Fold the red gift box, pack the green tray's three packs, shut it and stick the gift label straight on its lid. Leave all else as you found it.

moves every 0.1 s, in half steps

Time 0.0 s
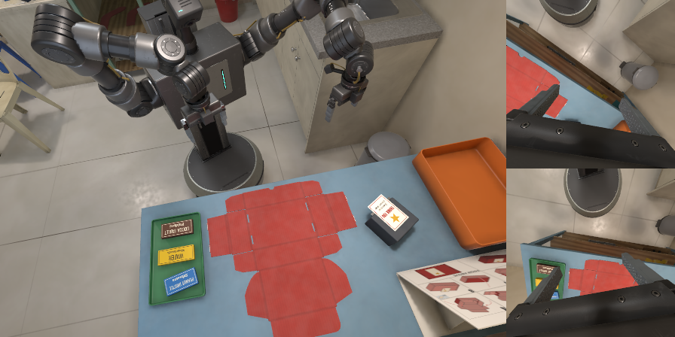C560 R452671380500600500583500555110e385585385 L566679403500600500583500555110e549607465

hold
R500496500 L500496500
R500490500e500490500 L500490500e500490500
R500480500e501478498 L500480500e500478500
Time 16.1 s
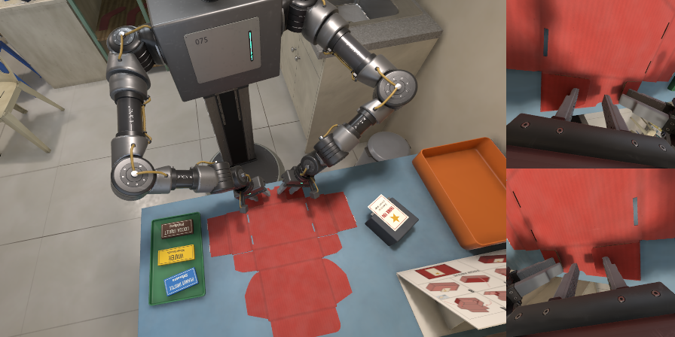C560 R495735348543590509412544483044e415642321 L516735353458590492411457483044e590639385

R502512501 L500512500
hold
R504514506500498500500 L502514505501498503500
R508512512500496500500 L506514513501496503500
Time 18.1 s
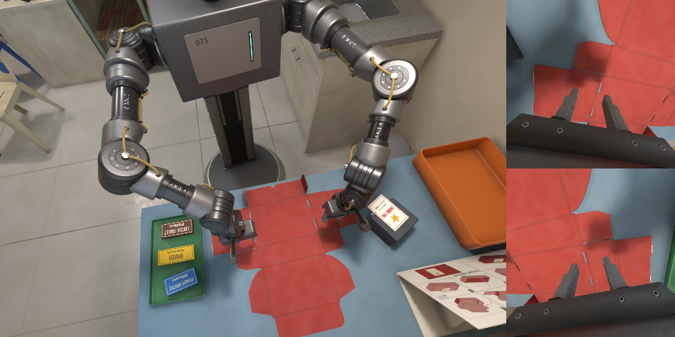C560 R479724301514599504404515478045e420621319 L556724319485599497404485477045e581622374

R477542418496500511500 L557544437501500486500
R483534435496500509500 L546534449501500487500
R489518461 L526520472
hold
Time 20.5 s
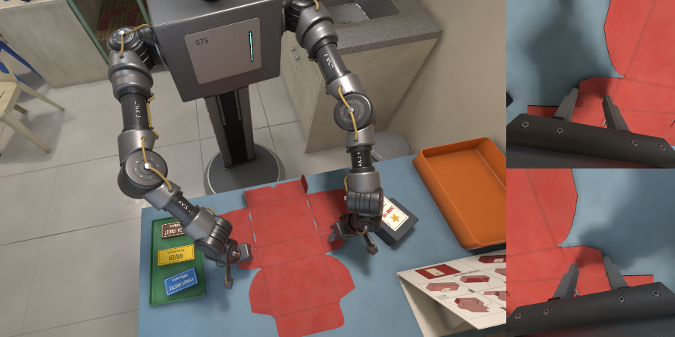C560 R477738289522598505405522480046e424635321 L561737308477597495405477479046e561640368

R511474504506500468500 L488474497492502531500
R513474505508500469500 L486474497493502529500
R517470505507498472500 L483472495494502526500
R523468507506498479500 L476470495496500520500
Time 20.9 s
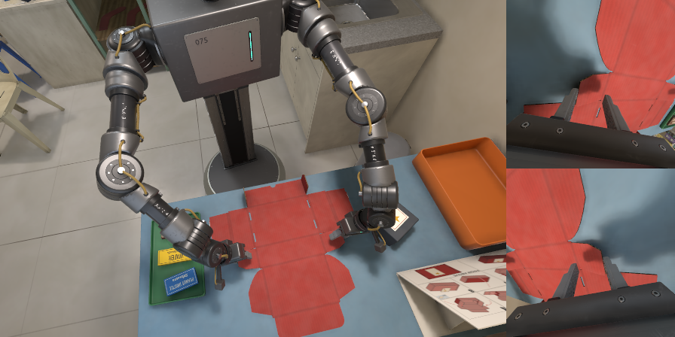C560 R478733290537592508410538481046e411634319 L560733308463592492410462480046e569639371

R535468509 L466468493497500514500
R545470511 L456472491
R559474515 L442478488500502506500
R571482517 L432486486
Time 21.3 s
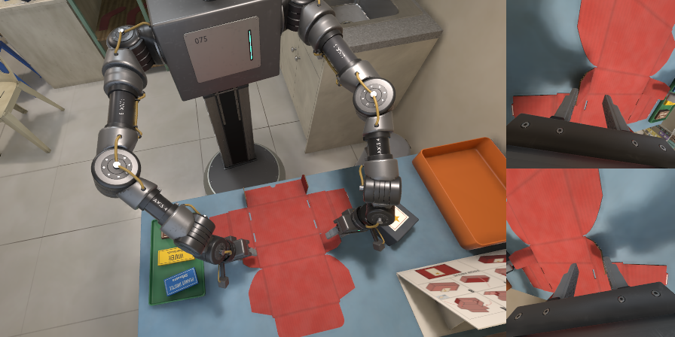C560 R484724291540591508411541481046e412630319 L554723306460591490411459480046e572633371

R576494519 L427498484
R574512519 L427512484
R569530516 L431528484
R562542516 L439542487
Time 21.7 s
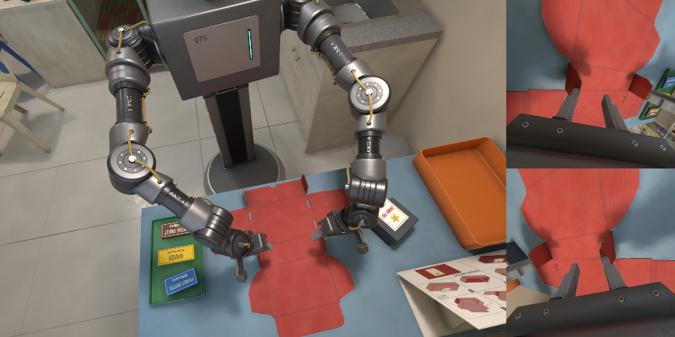C560 R498720294542590508412543481043e422629320 L540720303458590490412457481043e568631368

R551556512 L451554489
R548552508 L456550485
R538530507 L463530490
R525528512 L468528498
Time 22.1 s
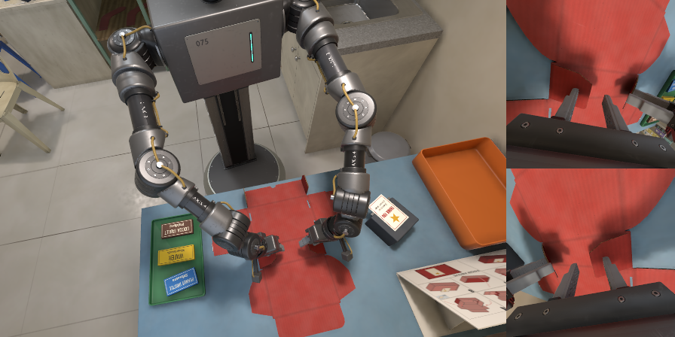C560 R506730295542590510412543481045e432636323 L532730301457590491412456481045e560638367

R516526508 L478526500
R512528503 L488528497
R507524498 L495526496
R504522500 L497522497
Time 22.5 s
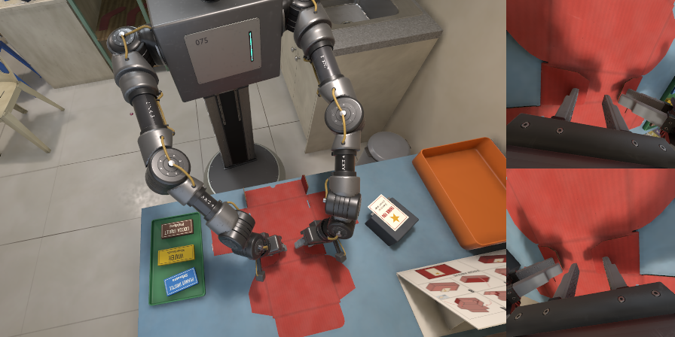C560 R508735296542590510412543481045e437641326 L529735301457590491412456481044e554642366

hold
L500510500
hold
hold
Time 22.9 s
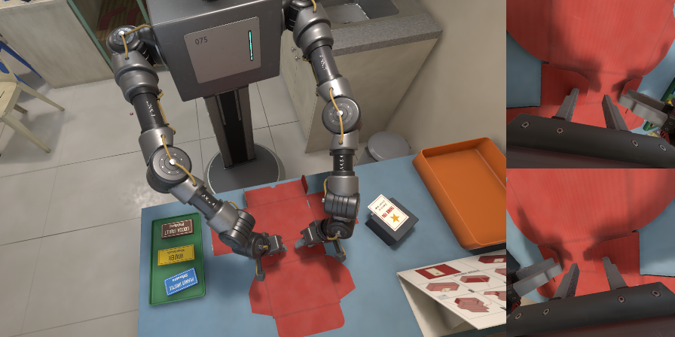C560 R508735296542590509412543481044e437641327 L529735301457590491412456481044e553643366

R500482504499500502500 L499482504501500496500
R499452508500500506500 L499450508503500493500
R492418510498500510500 L503418514502500490500
R479406520497500512500 L511404526502500490500
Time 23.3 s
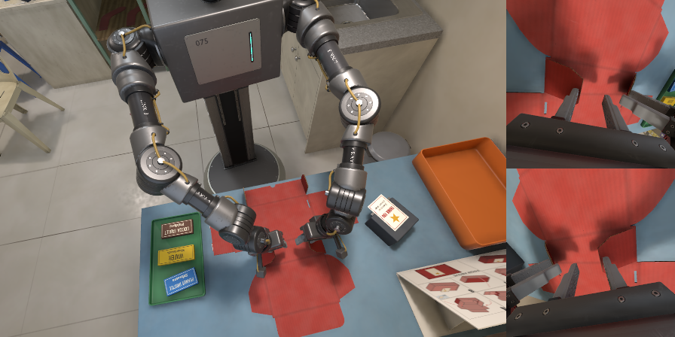C560 R507724298537592508410538481045e434633324 L530724303463592492410462480045e561634366

R450424528497500512500 L533424547503500488500
R422454534497500514500 L553454566505500487500
R404482535499500514500 L569482575505500487500
R399496538499500514500 L573496576505502487500
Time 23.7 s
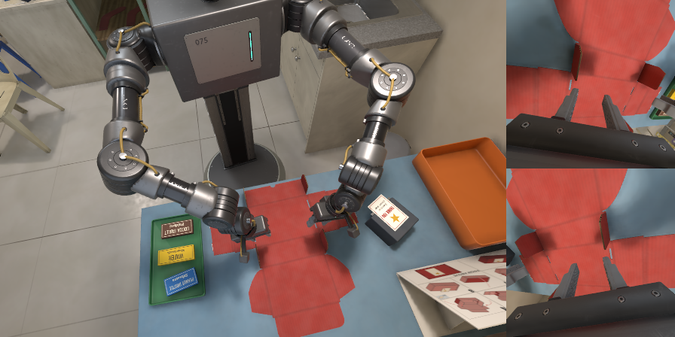C560 R491715305528596506406529480045e420623319 L542715316472596493406471479045e578624373

R397502539499500514500 L576504579505500487500
R397504537497500514500 L574504579503500488500
R398516531497500514500e439490495 L576514573503500488500
R401530523499500514500 L578530563505500487500
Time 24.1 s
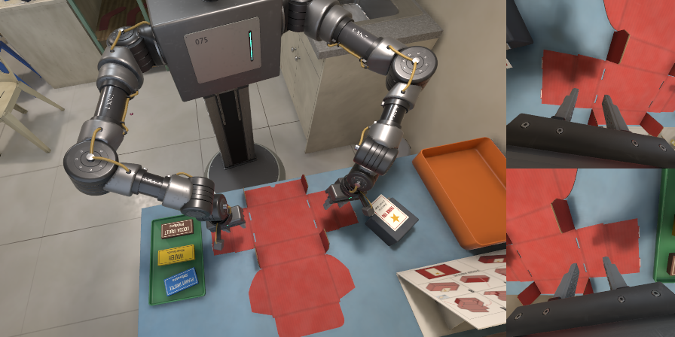C560 R470717313519598503404519479045e405620317 L558717332481598495404480479045e593621384

R406546515499500514500 L578548552505500487500
R409558507499500513500 L577558545503500486500
R421556503497500512500 L569556538503500488500
R435546502498500510500 L557544529504500491500
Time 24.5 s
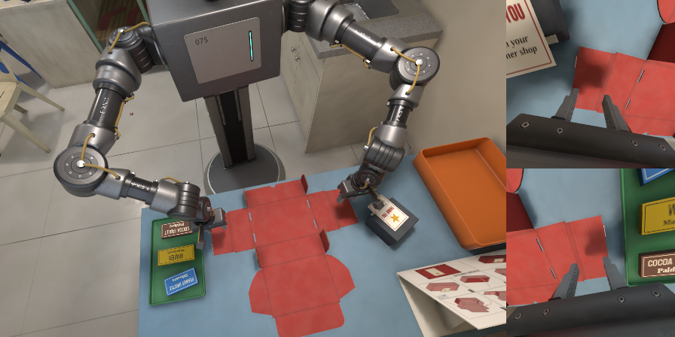C560 R454727314511599502403511480045e396624318 L571727340489599497403488479045e598625390

R463526502 L536526518502500494500
R487510501
hold
R501500498499500502500
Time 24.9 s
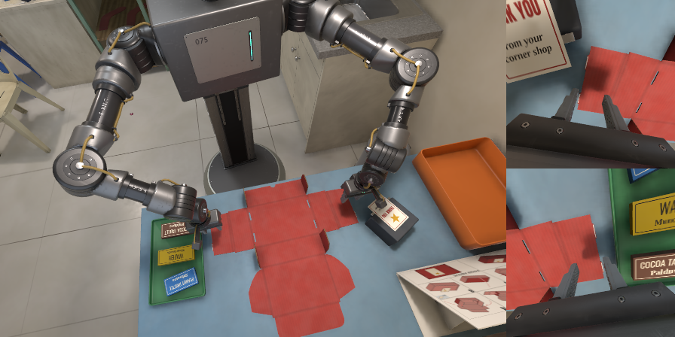C560 R449731314509600502403509479045e393626319 L576730342491600498403491479045e599627391

hold
hold
R499522502 L500522500
R499542504 L497542501499502497500
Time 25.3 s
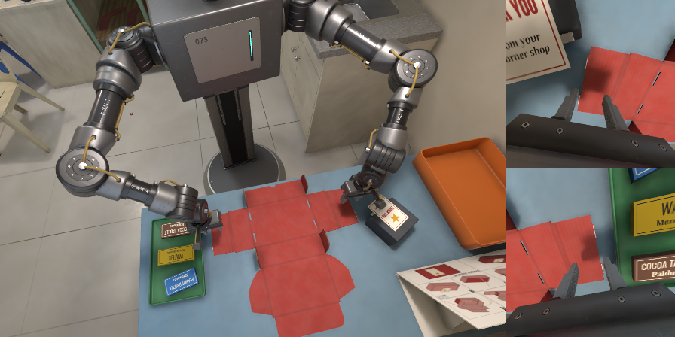C560 R449733315508600502402508479045e394627318 L576733342491600498403491479045e599628391

R500550504 L497550503
R504540501 L496540500500500500500
R506526502 L496526499
R507512503 L492514499
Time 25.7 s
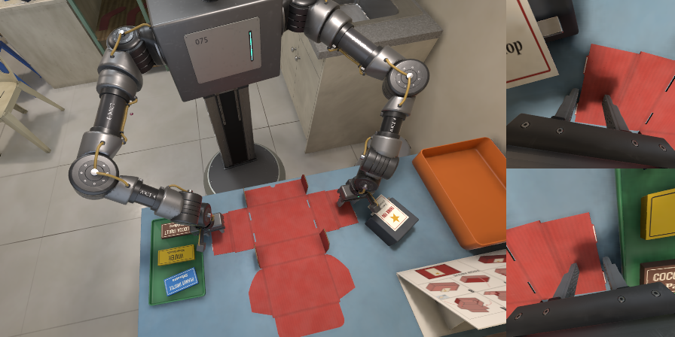C560 R450740315508600502402508479045e396633319 L575740342492600498403491479045e596634390

R513506505e516498498 L486506497
R521506506e516500498 L478504496e491498490
R521502506504498491500e496504500 L481500495499500508500
R516496504504500484500 L489494496497500514500
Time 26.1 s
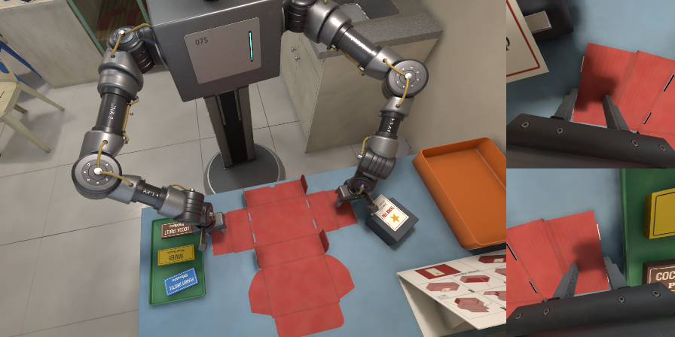C560 R451740315508600502403508479047e398632319 L573740342491600498403491479046e595633389

R516486504505500476500 L490486498494500521500
R514478503507500472500 L490478498494500526500
R516468504508500469500 L484470496493502529500
R519464505507500466500 L481464495492502531500
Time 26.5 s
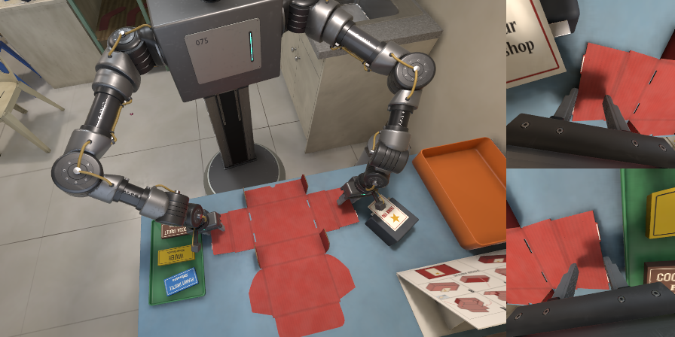C560 R452736315525597505405525480047e387632320 L573736342476597495405475479047e601632394

R526458506506500468500 L472458493492502531500
R533456509507498471500 L465456491493502529500
R543458511505498476500 L457460489495502524500
R551464512505500483500 L449468486495502519500
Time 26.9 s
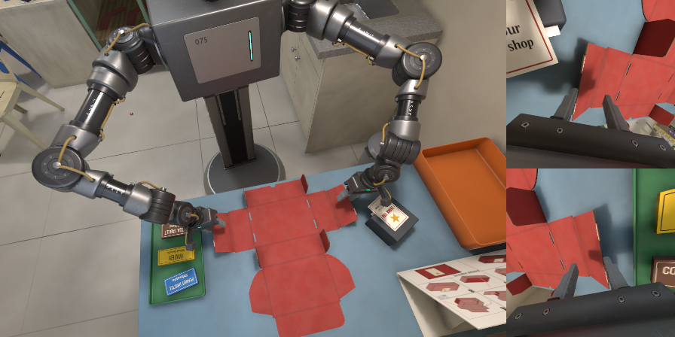C560 R454728316537593508410538481047e378630322 L570727341463593492410462480047e605629399

R559472515503500486500 L443476486
R561486515 L441488485
R557498514 L446500485
R547508512 L453508488
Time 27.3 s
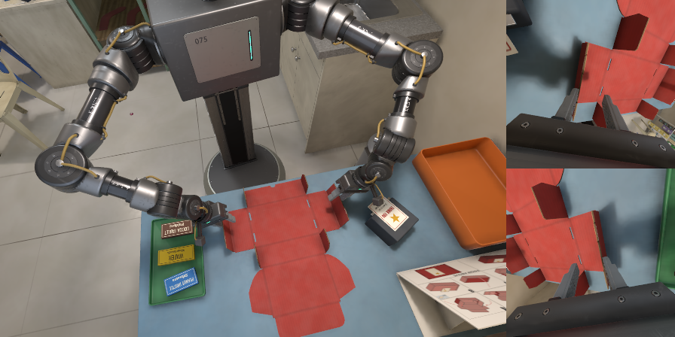C560 R464721318541591508411542481045e382628321 L561721339460591490411458481044e604628398

R529514507 L471514491
L487516495500500504500
hold
hold
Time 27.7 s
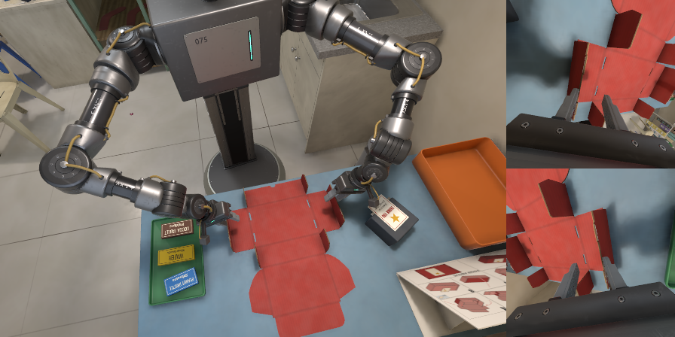C560 R468720319542590508412543481044e385628320 L557720338458590491412457481044e603628397

R500500500504506501500e503494499 L499498497502496501500
R500484500505514504500e496482499 L495478496504490501500
R503472503504526506500e503478497 L483466493508480501500
R503466508505534509540 L474462494511470500500
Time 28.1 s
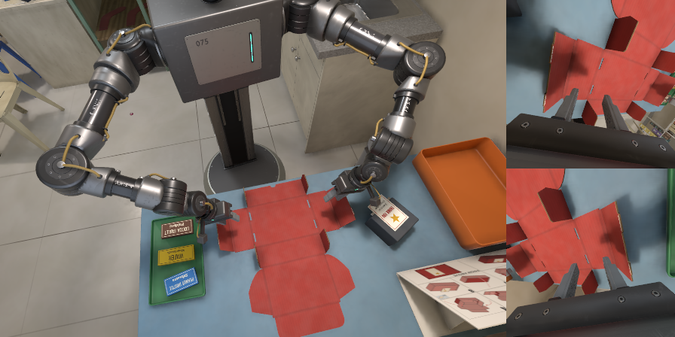C560 R468718319541591507409541491045e385626320 L556717337458590491414458473045e604627397

R503466514507538509540 L464470492511466500500
R504474517506538511540 L459482488513464501540
R508482523506538511537 L459496484515464500540
R511488526506536511500 L459500484515464500540
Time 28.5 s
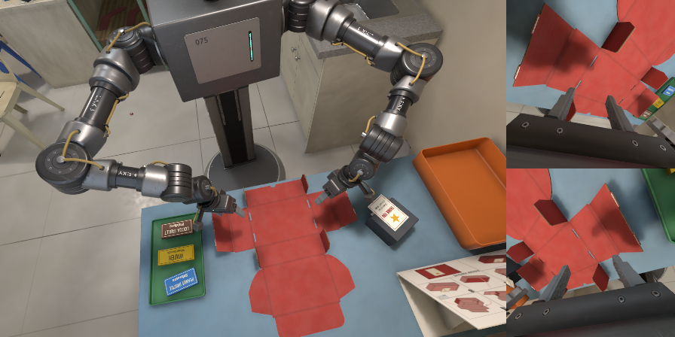C560 R469712323534594500408533522085e388622319 L547713335462592489425462445065e601626394

R511494528506536511500 L458502486513464499532e477502472
R509496532506538511500 L458500488513464499500
R509498532506538511500 L458500488513466499500
R510498530506538511500 L456502485513464499500
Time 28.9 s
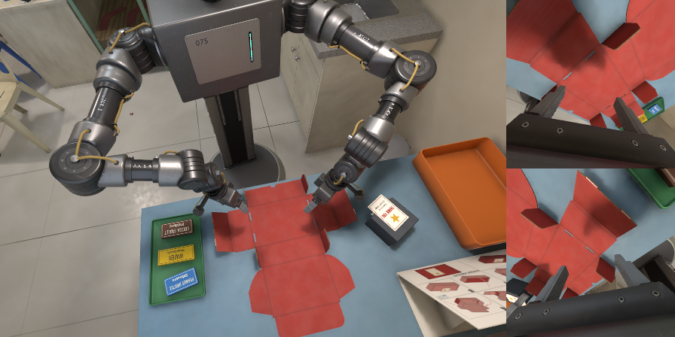C560 R471711329526596496416525547086e397621318 L538713332466593489442470424089e596627388

R510500530506538511500e553490497 L458506486513464499500
R510500530506538511500e558492501 L458506486513464501500
R509500532506538511500e556490500 L458510488513466501500
R511500532507538509500 L459514488515466500500
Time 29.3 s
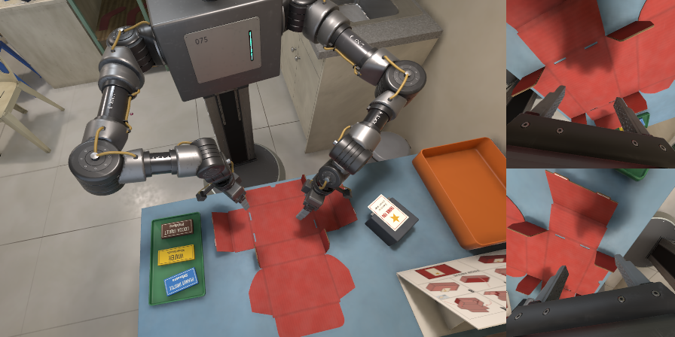C560 R473711335518598495428517568086e409619317 L530714329468594489461477411089e589629382

R509500532507538509500 L461516489515464500500
R511498528506538511500 L462516487513464499500
R510502530508538512500 L461524489513464499500
R512506530506538511500 L464524488513464499500
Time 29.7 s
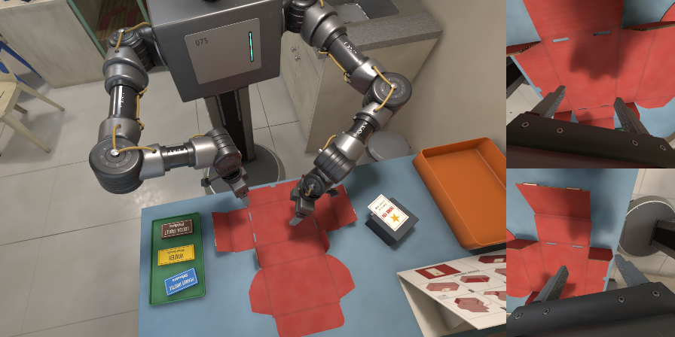C560 R476711342509600496452507587086e419619318 L521719327472596492489488401089e581634376

R509514527506538511500e549504511 L468526489513466499500
R508520523506536511500e549494511 L466526489513466499500
R505530515507532509500e537504510 L465528491513464499500
R501534509506526507500e523516507 L469526492512466498500
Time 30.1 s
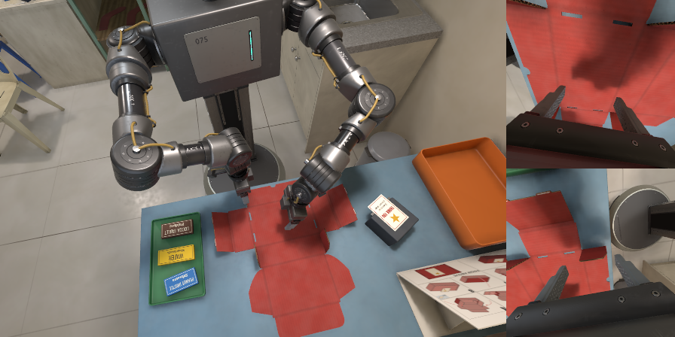C560 R477716346501600500475500597086e428620320 L514724325474597495515498401089e571639372

R500522504503514503500e511516504 L480514492506478500500
hold
R502498501500500500500 L500498500500500500500
hold
